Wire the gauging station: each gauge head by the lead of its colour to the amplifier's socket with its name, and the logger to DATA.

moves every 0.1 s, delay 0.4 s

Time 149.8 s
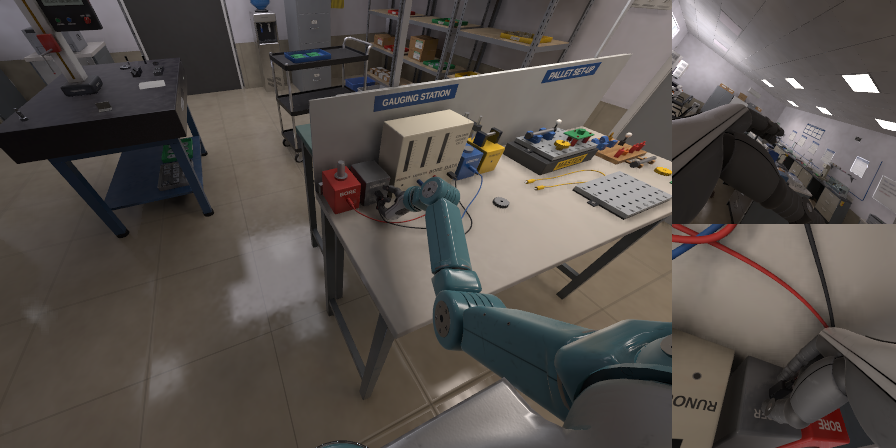C545 R533621406464512592466591475014t516526624i515568625m506543575e552600298 L394476211451504587582537544096t515512623i521394624m504394625e405537142 E478545

R519482486506500487500m500500498e514508485
R515480485507500484500e514508484
R510483486508497483500m500500498e512508485
R508488489509494485500m500500499e506507487
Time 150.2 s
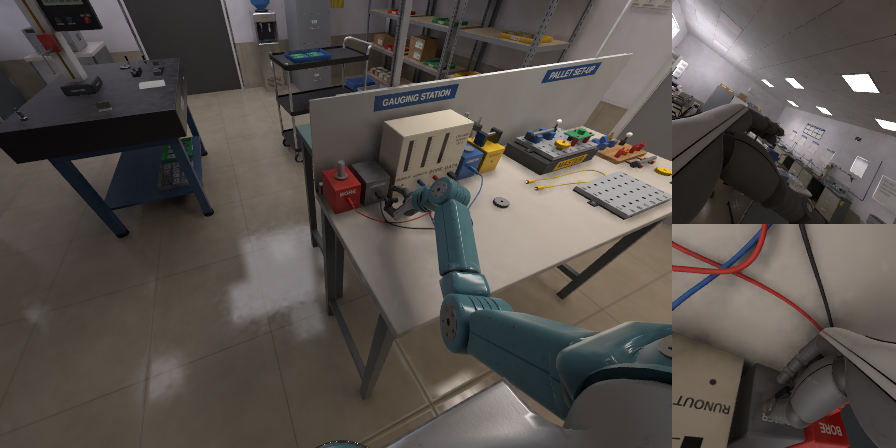C545 R540619404464512593470592477013t515527624i515567626m506544577e555601296 L394476211451504587582537544096t515512623i521394624m504394625e405537142 E478545

R506494493510491487500e502506489
R504498496510489488500e506504490
R503500497510487489500
R503501497510487489500
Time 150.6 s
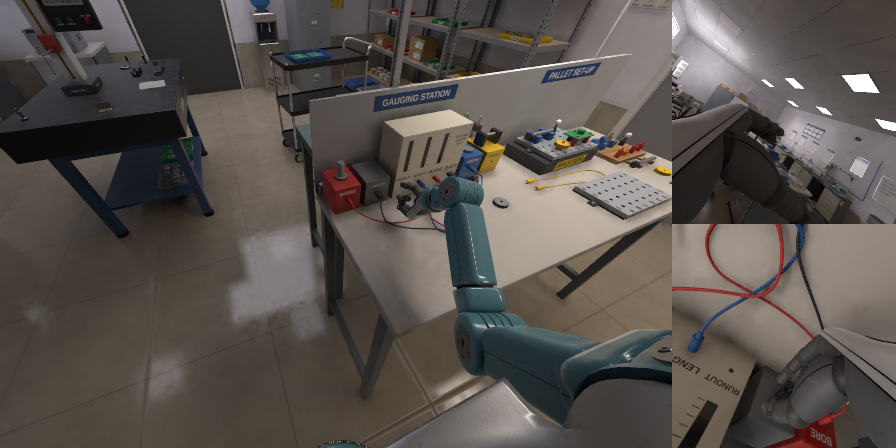C545 R546612398464510593492599486013t515527624i515566626m506544575e560604290 L394476211451504587582537544096t515512623i521394624m504394625e405537142 E478545

R503501497510487489500
R503501497510488489500
R503501497510488490500
R503501497510487490500
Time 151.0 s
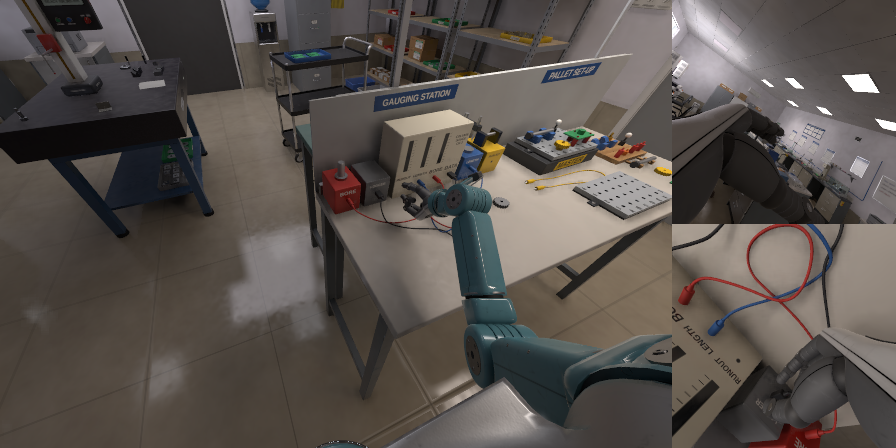C545 R547611396451504587510599501013t515527624i515566626m506544574e563606286 L394476211451504587582537544096t515512623i521394624m504394625e405537142 E478545

R503501497509487489500
R503500498509487489500
R503499498510488489500
R503500497510488489500
